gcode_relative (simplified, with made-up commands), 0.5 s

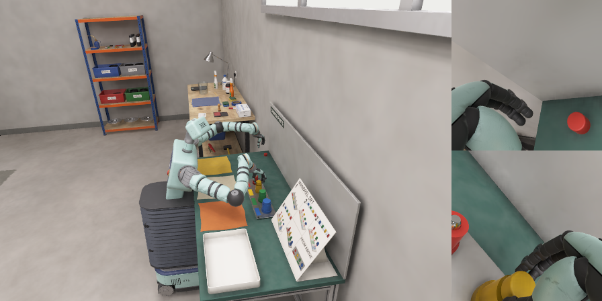R 541 -150 85, 0 0 -100, 100 10 0, 26, tips 14 18 104, 19 56 106, 4 58 105. L 667 351 94, 0 0 -100, -70 -72 0, 48, tips 13 -9 105, 17 -70 105, 4 -70 105. Base. Camera 189 -1733 1131, 8 89 -45, 99 -12 -4

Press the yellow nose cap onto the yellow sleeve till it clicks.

T1 G91 G1 X-0.8 Y0.2 Z-4.4 A0.0 B0.0 C0.0 S10.9
T1 M100 (thumb) 0.0 4.3 -1.9
T1 M100 (index) -0.7 -2.0 -1.0
T1 M100 (middle) 0.6 -0.8 -1.0
T2 G91 G1 X0.0 Y0.0 Z0.0 A0.0 B0.0 C0.0 S47.7
